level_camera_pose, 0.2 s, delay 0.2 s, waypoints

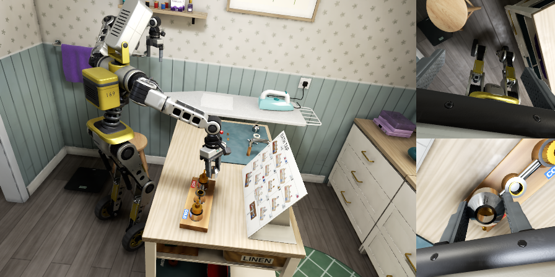R 99 692 849, 12 99 -10, -65 0 -76, 47. L -286 494 1690, 0 100 0, 74 0 -67, 110. Base. Camera 852, 6 53 84, 99 -11 0
R525673462512599490435500424047 L428624672500600500574500433110 B500500500

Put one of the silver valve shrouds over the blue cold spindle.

R512670440512599490435500424041
